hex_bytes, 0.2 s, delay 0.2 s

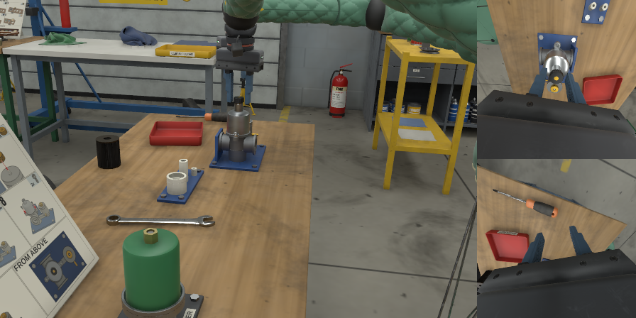R -5 306 1546, 0 100 0, 92 0 39, 50. L 8 294 1188, 0 100 -1, -95 0 31, 36. Camera 467, 1 36 93, 100 -2 0

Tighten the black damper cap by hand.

8008008008008008008B1800800800800800800FF3
